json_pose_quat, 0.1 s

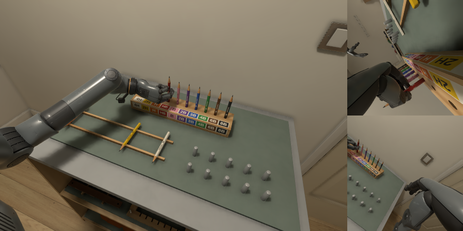R 565 -279 332, 0 1 -100, 92 38 0, 96, tips 17 -13 122, 29 106 123, 6 107 125, -18 107 121. L 670 284 114, 97 -7 -21, 9 99 9, 6, tips 17 -36 123, 25 -58 125, 6 -57 124, -14 -43 56. Base. Camera 209 -131 562, 56 46 -69, 66 -75 4
{"right": {"position": [0.565, -0.279, 0.332], "rotation": [0.001, -0.556, -0.831, -0.003], "gripper": 0.096, "thumb": [0.017, -0.013, 0.122], "index": [0.029, 0.106, 0.123], "middle": [0.006, 0.107, 0.125], "ring": [-0.018, 0.107, 0.121]}, "left": {"position": [0.670, 0.284, 0.114], "rotation": [0.627, 0.062, 0.777, 0.005], "gripper": 0.006, "thumb": [0.017, -0.036, 0.123], "index": [0.025, -0.058, 0.125], "middle": [0.006, -0.057, 0.124], "ring": [-0.014, -0.043, 0.056]}, "base": [0.000, 0.000, 0.000]}

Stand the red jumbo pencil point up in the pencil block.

{"left": {"position": [0.670, 0.284, 0.108], "gripper": 0.000, "thumb": [0.018, -0.044, 0.120], "index": [0.024, -0.054, 0.123], "middle": [0.006, -0.051, 0.122], "ring": [-0.013, -0.043, 0.056]}}
